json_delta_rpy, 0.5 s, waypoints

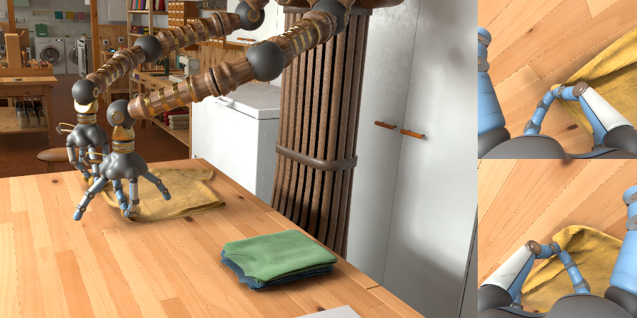R 825 -82 910, 1 0 -100, -100 9 -1, 0, tips 0 -4 175, 140 0 161, 0 15 175, -140 0 161. L 811 235 892, 0 0 -100, 11 -99 0, 0, tips 0 0 172, 140 0 160, 2 -17 176, -138 0 161. Base. Camera 1242 1494 1440, -52 -80 -28, -84 54 3

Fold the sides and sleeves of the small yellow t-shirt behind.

{"right": {"position": {"x": -32.5, "y": 0.5, "z": 8.6}, "rotation": {"roll": 0.1, "pitch": 0.2, "yaw": 0.1}, "thumb": {"thumb_x": 0.0, "thumb_y": 14.1, "thumb_z": -10.1}, "index": {"index_x": -0.2, "index_y": 0.0, "index_z": 0.2}, "middle": {"middle_x": 0.0, "middle_y": -11.2, "middle_z": -5.8}, "ring": {"ring_x": 0.1, "ring_y": 0.0, "ring_z": 0.1}}, "left": {"position": {"x": -8.9, "y": 1.1, "z": 6.6}, "thumb": {"thumb_x": 0.0, "thumb_y": -9.6, "thumb_z": -7.4}, "index": {"index_x": -0.9, "index_y": 0.0, "index_z": 0.2}, "middle": {"middle_x": -1.5, "middle_y": 11.0, "middle_z": -5.8}, "ring": {"ring_x": -1.6, "ring_y": 0.0, "ring_z": -1.4}}, "base": {"forward": -0.1, "left": -0.1, "turn_left": 0.0}}
